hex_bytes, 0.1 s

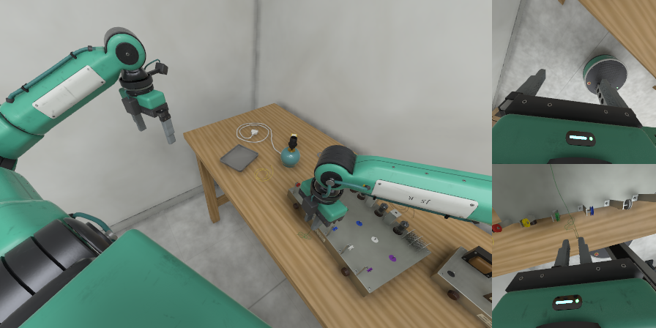R 182 494 293, 0 100 0, 42 0 -91, 18. L -253 321 470, 0 100 0, 86 0 -52, 110. Base. Camera 604, 0 69 73, 100 0 0

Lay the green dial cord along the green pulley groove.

800800800800800800DD1800800800800800800000800800800
